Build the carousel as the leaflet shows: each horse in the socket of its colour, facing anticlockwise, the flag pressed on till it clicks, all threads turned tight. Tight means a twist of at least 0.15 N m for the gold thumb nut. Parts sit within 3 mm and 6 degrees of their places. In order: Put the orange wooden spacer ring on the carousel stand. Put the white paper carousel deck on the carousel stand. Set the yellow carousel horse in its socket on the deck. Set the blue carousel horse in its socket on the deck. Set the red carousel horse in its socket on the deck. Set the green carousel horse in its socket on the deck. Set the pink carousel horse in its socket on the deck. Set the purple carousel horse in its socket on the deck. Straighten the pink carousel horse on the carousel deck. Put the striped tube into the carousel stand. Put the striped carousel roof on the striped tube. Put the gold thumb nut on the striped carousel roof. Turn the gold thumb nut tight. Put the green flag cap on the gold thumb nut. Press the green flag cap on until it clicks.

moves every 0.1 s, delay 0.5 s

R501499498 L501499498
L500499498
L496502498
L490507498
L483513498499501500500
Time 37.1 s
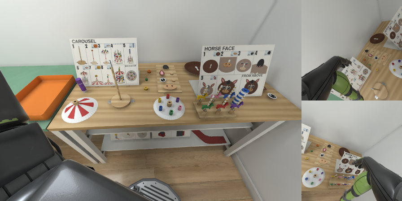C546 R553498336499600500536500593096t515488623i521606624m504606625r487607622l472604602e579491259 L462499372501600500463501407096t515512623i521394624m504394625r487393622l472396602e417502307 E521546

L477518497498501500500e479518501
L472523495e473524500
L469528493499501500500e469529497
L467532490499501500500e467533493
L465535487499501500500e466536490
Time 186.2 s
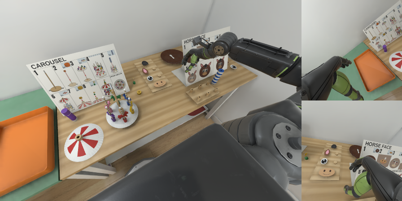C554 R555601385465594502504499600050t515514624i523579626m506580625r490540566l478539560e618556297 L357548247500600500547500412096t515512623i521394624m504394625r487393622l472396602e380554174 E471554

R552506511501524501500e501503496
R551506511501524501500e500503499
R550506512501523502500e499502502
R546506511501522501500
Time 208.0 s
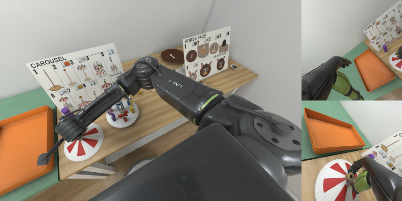C554 R416631294500600500411500545019t515530624i524563625m506565625r490540560l479540555e498565328 L358548247500600500547500412096t515512623i521394624m504394625r487393622l472396602e381554175 E471554

R503471501r500501498l500501498e505503503
R506459505e507491507
R510451508
R511447509r499502499
R511447509
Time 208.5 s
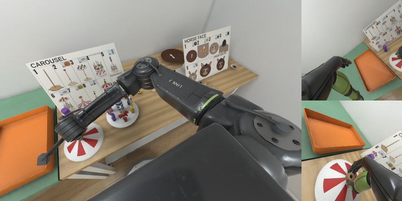C554 R416628294500600500411500545019t515530624i524563625m507565625r490541558l478541552e499566328 L358548247500600500547500412096t515512623i521394624m504394625r487393622l472396602e381554175 E471554

R511446509
R512446509e507468504
R512446509e508467503
R512446509e509469502
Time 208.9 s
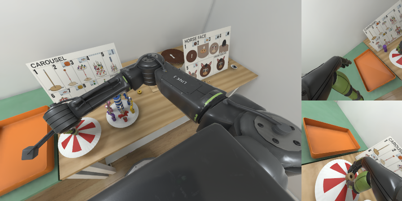C554 R418611297499600500411499545019t515530624i524563625m507565625r490542556l478542551e504559332 L358548247500600500547500412096t515512623i521394624m504394625r487393622l472396602e381554175 E471554

R513447510
R518450514
R524456519
R532467525
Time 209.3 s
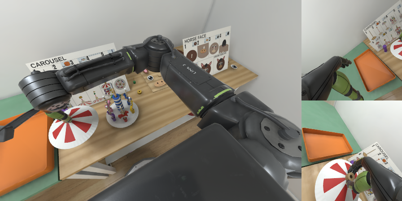C554 R423589301499600500411499545019t515530624i524563625m507565625r490543555l478542550e508546335 L358548247500600500547500412096t515512623i521394624m504394625r487393622l472396602e381554175 E471554

R539482530e536503514
R542493533
R543498534
R541498533
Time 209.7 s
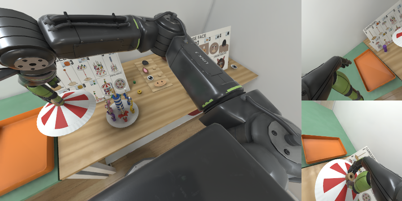C554 R429567306499600500411499545019t515530624i524563625m507565625r490543555l478542550e516536337 L358548247500600500547500412096t515512623i521394624m504394625r487393622l472396602e381554175 E471554

R538499529
R529503521
R516509511
R507509505
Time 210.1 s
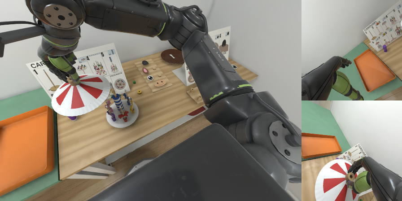C554 R445560319499600500411499545019t515530624i524563625m507565625r490543555l478542550e534539343 L358548247500600500547500412096t515512623i521394624m504394625r487393622l472396602e381554175 E471554

R503505501
hold
hold
R502499500
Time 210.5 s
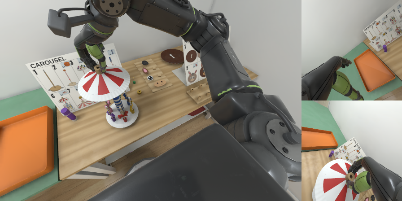C554 R459561330499600500411499545019t515530624i524563625m507565625r490543555l478542550e547543345 L357548247500600500547500412096t515512623i521394624m504394625r487393622l472396602e380554175 E471554

hold
hold
hold
R502504499
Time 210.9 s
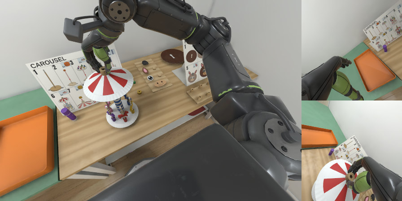C554 R460563331499600500411499545019t515530624i524563625m507565625r490543555l478542550e548544345 L357548247500600500547500412096t515512623i521394624m504394625r487393622l472396602e381554175 E471554

R503509498
R503512499
R502513499
R502517499
R502521499
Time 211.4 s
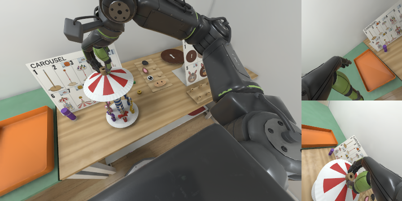C554 R460565331499600500411499545019t515530624i524563625m507565625r490543555l478542550e549545345 L357548247500600500547500412096t515512623i521394624m504394625r487393622l472396602e381554175 E471554

R501524500
R501525500
R502525499
R503523499e505509499
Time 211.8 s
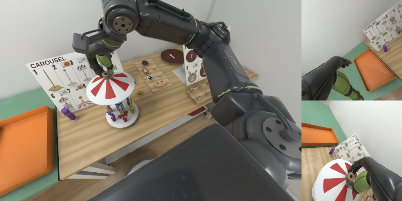C554 R460572331499600500411499545019t515530624i524563625m507565625r490543555l478542550e550549345 L357548247500600500547500412096t515512623i521394624m504394625r487393622l472396602e381554175 E471554

R502518499e506507500
R502512499
R502507499
hold
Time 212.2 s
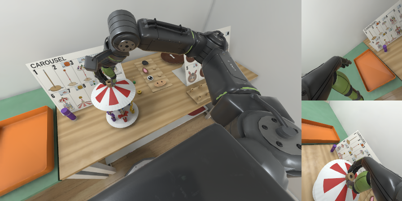C554 R460582331499600500411499545019t515530624i524563625m507565625r490543555l478542550e552555345 L357548247500600500547500412096t515512623i521394624m504394625r487393622l472396602e381554175 E471554

hold
hold
hold
Rt501509498i499495499m500495498
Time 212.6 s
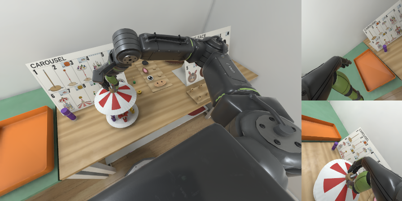C554 R460588331499600500411499545019t515531624i524563625m507565625r490543555l478542550e553557345 L357548247500600500547500412096t515512623i521394624m504394625r487393622l472396602e381554175 E471554

Rt500499500i500499500m500499500
Rt500498500i500502500m500502500
Rt500496500i500504500m500504500
Rt500490500i500511500m500510500r500499502l500499501
Rt500489500i500512500m500512500r501496504l501498505
Rm500507500r500499505l500499504
Ri499503500m500502500r500499503l501498504
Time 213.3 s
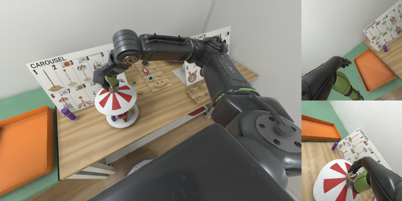C554 R460588331499600500411499545022t515529624i524564625m507567625r490543555l478542550e553557345 L357548247500600500547500412096t515512623i521394624m504394625r487393622l472396602e381554175 E471554

R501499500m500499500r500501504l501499504
Rr500500504l501499504
hold
Rr500500502
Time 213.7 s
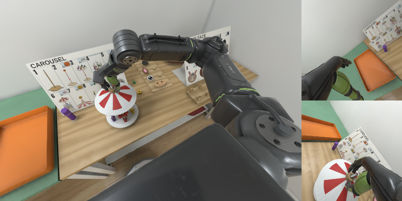C554 R460588330499600500411499545045t515518624i524577625m507578625r490541559l478540554e553558345 L357548247500600500547500412096t515512623i521394624m504394625r487393622l472396602e381554175 E471554

R501493500l500500501
R501483500r500499501
R502472503500499501500r500499501
R505464508500498500500
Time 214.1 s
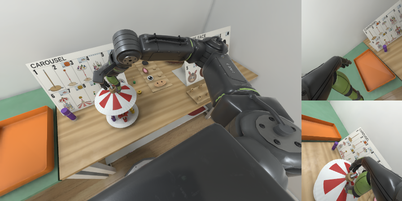C554 R460588331499600500411499545046t515517624i523577625m507578625r490541564l479539558e553558345 L357548247500600500547500412096t515512623i521394624m504394625r487393622l472396602e381554175 E471554

R511462518500497500500
R517465531500495500500
R522473542500494500500
R524482547500493500500
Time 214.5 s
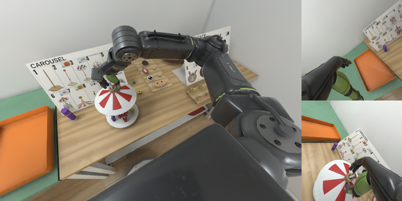C554 R460583331499600500411499545046t515517624i523577625m507578625r490540565l479539560e553554345 L357548247500600500547500412096t515512623i521394624m504394625r487393622l472396602e381554175 E471554

R525491549500492500500
R525498549500492500500
R524509546500492499500
R522522541500492499500
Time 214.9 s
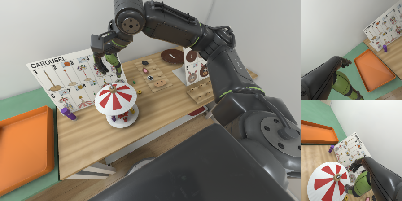C554 R466567344499600500408499538046t515517624i523577625m507578625r490540566l479539560e559549344 L357548247500600500547500412096t515512623i521394624m504394625r487393622l472396602e381554175 E471554

R518536531500491500500
R512546518500491500500e511519496
R506552507501492500500
R503555501501493500500
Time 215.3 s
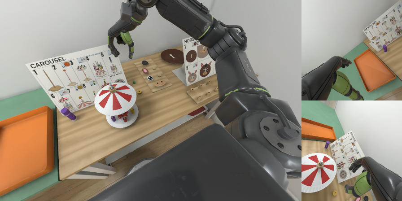C554 R476566364499600500404500527046t515517624i523577625m507578625r490540566l479539560e565552343 L357548247500600500547500412096t515512623i521394624m504394625r487393622l472396602e380554175 E471554

R502555499500493500500
R502555498500493500500
R502555498500493500500
R502555499500493500500
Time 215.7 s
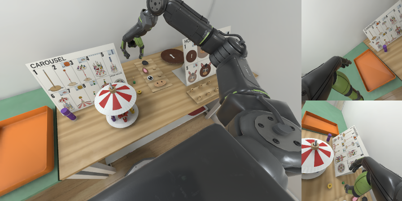C554 R481582373500600499401500516046t515517624i523577625m507578625r490540566l479539560e569560341 L357548247500600500547500412096t515512623i521394624m504394625r487393622l472396602e380554174 E471554

R502552499500493500500e496519496
R502549499500493500500
R502541499500495500500
R501530499
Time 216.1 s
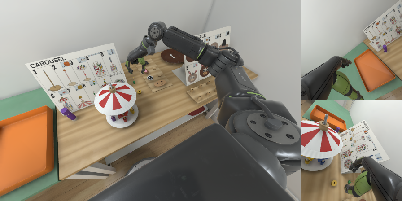C554 R481606374500600499400500505046t515517624i523577625m507578625r490540566l479539560e570571339 L357547247500600500547500412096t515512623i521394624m504394625r487393622l472396602e380554175 E471554

R501517499
R501506499
hold
hold
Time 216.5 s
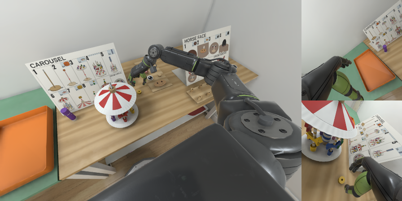C554 R482629374501600499400501495046t515517624i523577625m507578625r490540566l479539560e568579337 L357547247500600500547500412096t515512623i521394624m504394625r487393622l472396602e380554175 E471554

hold
hold
R500506500501499501500
R499513501
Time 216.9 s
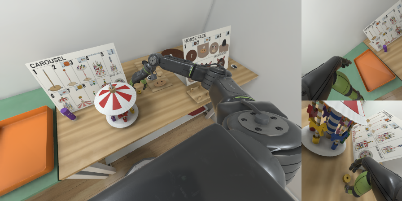C554 R482635373501600499400500495046t515517624i523577625m507578625r490540566l479539560e567581337 L357547247500600500547500412096t515512623i521394624m504394625r487393622l472396602e380554175 E471554

R500515500
R501512500
R501507499
hold
R501499500
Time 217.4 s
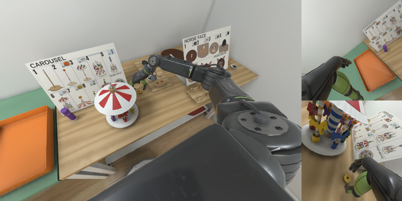C554 R481639374500600500400500494046t515517624i523577625m507578625r490540566l479539560e566582336 L357547247500600500547500412096t515512623i521394624m504394625r487393622l472396602e380554175 E471554

hold
hold
Rt500506500i500494500m500494500
Rt500512500i500488500m500488500
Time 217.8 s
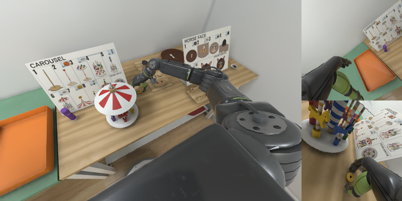C554 R481642374500600500400500494046t515517624i523577625m507578625r490540566l479539560e566584336 L357547247500600500547500412096t515512623i521394624m504394625r487393622l472396602e380554175 E471554

Ri500488500m500488500
Rt500510500i500494500m500494500
Rt500498500i500497500m500499500
Rt501503499i500498499m499497499l500500499
Rt501508498i499495499m499494498r500500498l500501498
Rt502513496i499495498m500494497r500500497l501500497
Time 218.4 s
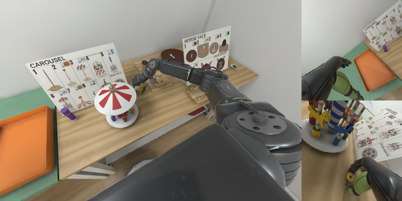C554 R481642374500600500400500494025t515526624i524566626m507567626r490540566l479539560e566584336 L357547247500600500547500412096t515512623i521394624m504394625r487393622l472396602e380554175 E471554

Rr500500497l501501497
Rt501513497i499493498m500494498r500500497
Rm500493498r500500497l501500498
Rr500500497l500500498
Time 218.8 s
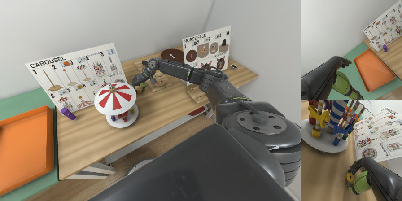C554 R481642374500600500400500494024t515526624i524565625m506566626r490540565l478539559e566584336 L357547247500600500547500412096t515512623i521394624m504394625r487393622l472396602e380554175 E471554

Rr500500497l500500498
R501498499
R501489499r500501498l500501498
R501477500
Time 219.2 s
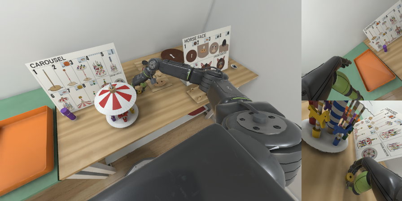C554 R481642374500600500400500494023t515527624i523565625m506565625r490540561l479540555e566584336 L357547247500600500547500412096t515512623i521394624m504394625r487393622l472396602e380554175 E471554

R500463501500497500500
R500454500500493500500r499501499l500501499e499479508
R500447500500491500500
R501445500500491500500
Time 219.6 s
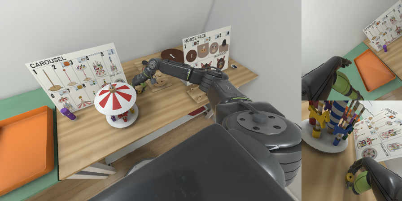C554 R481639374500600500400500494023t515527624i523564625m507565625r490540558l479540553e566583336 L357547247500600500547500412096t515512623i521394624m504394625r487393622l472396602e380554175 E471554

R500444500499490500500r500501499
R500444500499490500500
R500444500499490500500
R500444500500490500500e485472508
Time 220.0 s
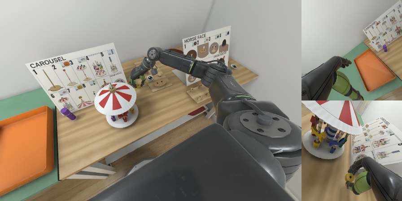C554 R481622374500600501401500485023t515527624i523564625m507565625r490541557l478542552e566576339 L357548247500600500547500412096t515512623i521394624m504394625r487393622l472396602e380554175 E471554

R500444500500491500500
R501444500500491500500
R504445498499489500500
R509447494499488500500
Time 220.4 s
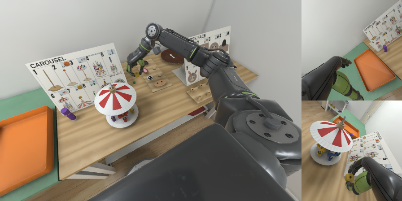C554 R480595374499600500405499469023t515527624i523564625m507565625r490542556l478542551e562567342 L357548247500600500547500412096t515512623i521394624m504394625r487393622l472396602e381554174 E471554

R520454486500488500500
R531464478500488500500
R540479472499489499500e528495496
R544490469499490499500e537502493
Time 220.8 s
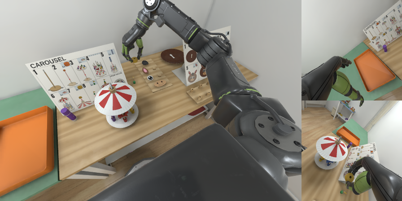C554 R481572373499600500411499455023t515527624i523564625m507565625r490542556l478542551e555555344 L357548247500600500547500412096t515512623i521394624m504394625r487393622l472396602e381554174 E471554

R546497468499490500500e541508490
R545499467499490500500e540509488
R538500466499487500500e532506489
R526500468499484500500e520503492
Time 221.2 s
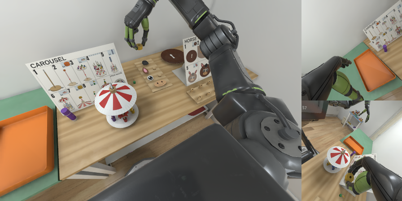C554 R492559365500600500419500441023t515527624i523564625m507565625r490542556l478542551e560549344 L357548246500600500547500412096t515512623i521394624m504394625r487393622l472396602e381554174 E471554

R495500484499484499500e491494503
R464501501499486499500e463487513
R447501511499488499500e448484515
R445502514499489500500e446482511
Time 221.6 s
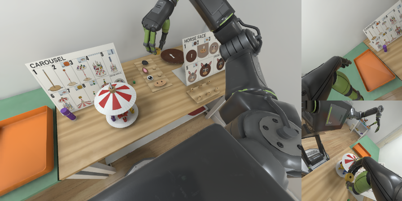C554 R510558351500600500430500429023t515527624i523564625m507565625r490542556l478542551e576551339 L357547247500600500547500412096t515512623i521394624m504394625r487393622l472396602e380554175 E471554

R446502512500490500500e445481506
R448503508501490500500e441487502
R451507496501489501500e446494499
R454512484500488501500e454500496
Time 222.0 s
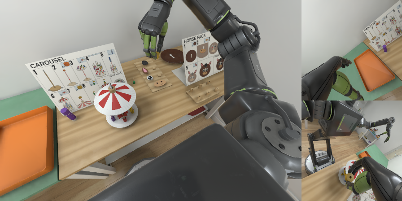C554 R496558350501600498449499414023t515527624i523564625m507565625r490542556l478542551e565547343 L357548247500600500547500412096t515512623i521394624m504394625r487393622l472396602e380554175 E471554

R462516471500489500500
R471518461501490500500
R480517461501491501500
R486516466500493501500
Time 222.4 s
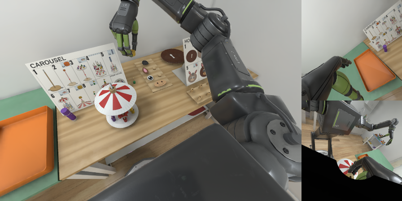C554 R476560352501600498461499408023t515527624i523564625m507565625r490542556l478542551e541541344 L357548246500600500547500412096t515512623i521394624m504394625r487393622l472396602e381554174 E471554

R492516478499496501500
R497515489
R500509497e501502500
R501503499500500500500t500513497m499494499r500501499e500498500
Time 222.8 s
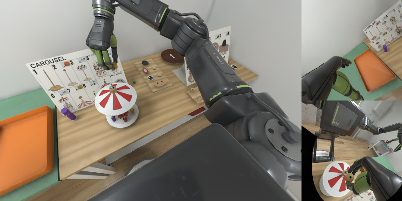C554 R462568336501600499477500403023t515527624i523564625m507565625r490542556l478542551e530545343 L358548247500600500547500412096t515512623i521394624m504394625r487393622l472396602e381554175 E471554

hold
hold
R502500500
hold
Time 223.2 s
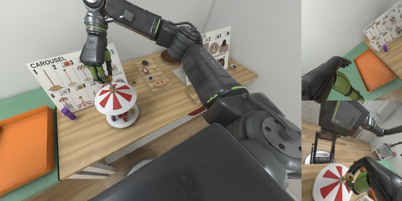C554 R460573332501600499480499402023t515527624i523564625m507565625r490542556l478542551e529548343 L357547247500600500547500412096t515512623i521394624m504394625r487393622l472396602e381554175 E471554

hold
R503501498502500502500
R505502497503500503500
hold
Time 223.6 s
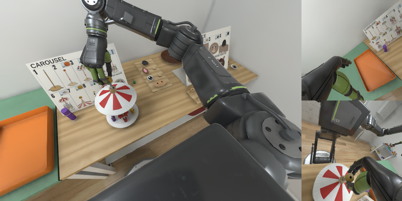C554 R460574332501600499480499402023t514527624i523564625m506565626r490543556l478542551e529548343 L357548247500600500547500412096t515512623i521394624m504394625r487393622l472396602e381554175 E471554

R502500499
hold
hold
hold
hold
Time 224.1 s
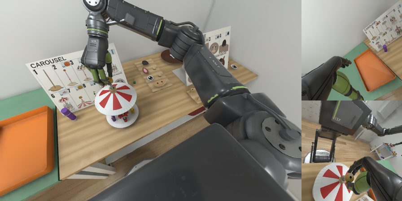C554 R460575331499600501480501402023t514527624i523564625m506565626r490543556l478542551e531549344 L357548247500600500547500412096t515512623i521394624m504394625r487393622l472396602e381554175 E471554

R503501500500500501500t502513497i499494499m500493497
R503503500500500502500
R502504499
R501503499
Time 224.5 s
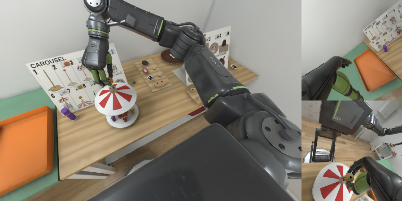C554 R460575331499600501480501402023t514527624i523564625m506565626r490543556l478542551e531549343 L357548247500600500547500412096t515512623i521394624m504394625r487393622l472396602e381554175 E471554

R501502500
hold
hold
R502499499
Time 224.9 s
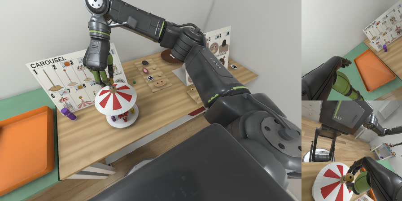C554 R460576331497600501480501402023t514527624i523564626m506565626r490543556l478542551e532550344 L357548247500600500547500412096t515512623i521394624m504394625r487393622l472396602e381554175 E471554

hold
hold
R501506499501500499500
R501513499
R501514499
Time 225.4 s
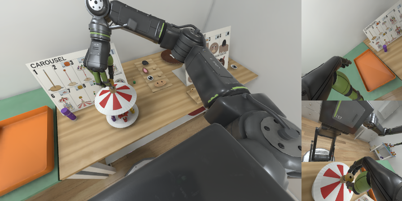C554 R460577331497600501480501402023t514527624i523564626m506565626r490543556l478542551e532551344 L357548247500600500547500412096t515512623i521394624m504394625r487393622l472396602e381554175 E471554

R501510500500503500500
R502505500500521500500
R502501500500541501500e537499505
R502501500500550501500
R502500500500552501500
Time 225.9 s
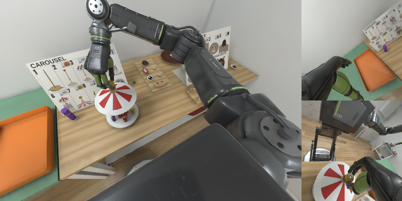C554 R460581331498600502480502402023t514527624i523564626m506565626r490543556l478542551e532553344 L357548247500600500547500412096t515512623i521394624m504394625r487393622l472396602e381554175 E471554

R502500501500551502500
R502500501500550502500
R502500501499548502500
R502500501500547502500
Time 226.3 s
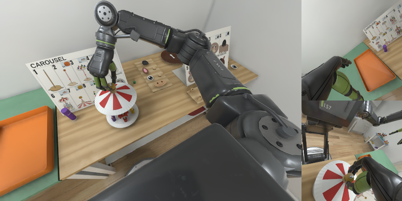C554 R460582331499600502443502418023t514527624i523564626m506565625r490543556l478542551e545552345 L357547247500600500547500412096t515512623i521394624m504394625r487393622l472396602e381554175 E471554

R502500500500547501500e498491500
R502500500500548501500
R501500500500550502500t502512497i499492498
R502499500500551502500
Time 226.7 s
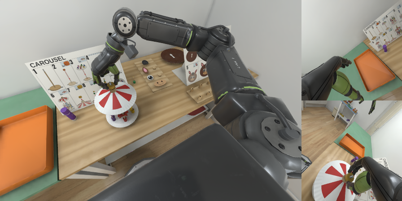C554 R460582331500600502403500478023t514528624i524565626m506565626r490543556l478542551e557548344 L357547247500600500547500412096t515512623i521394624m504394625r487393622l472396602e380553175 E471554

R502499500500551501500e457482498
R501499500500552501500e451480495
R501499499500552501500e451469489
R502499499500551501500e455455481
